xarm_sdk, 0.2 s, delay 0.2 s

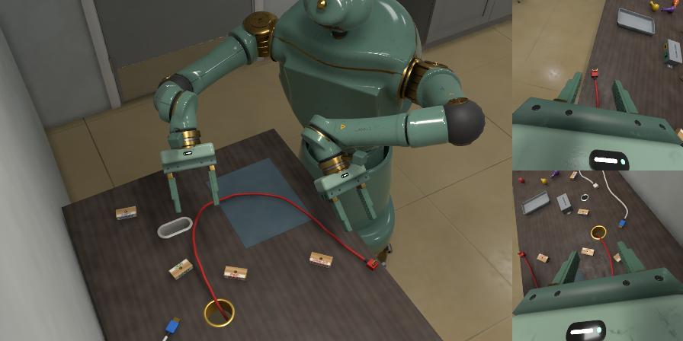R 747 -68 186, 55 51 -66, 68 -73 0, 70. L 563 232 104, 38 66 -64, 86 -50 0, 56. Camera 1307 419 1075, -58 -35 -74, -49 87 -2
right.set_servo_cartesian([747.0, -68.4, 185.6, 179.9, -49.0, 42.9])
right.set_gripper_position(538)
left.set_servo_cartesian([563.2, 232.5, 104.3, -179.7, -50.0, 59.5])
left.set_gripper_position(434)

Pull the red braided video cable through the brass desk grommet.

right.set_servo_cartesian([746.5, -68.3, 186.2, 179.8, -49.0, 42.9])
left.set_servo_cartesian([525.8, 287.3, 158.5, -179.9, -49.8, 59.7])
left.set_gripper_position(542)
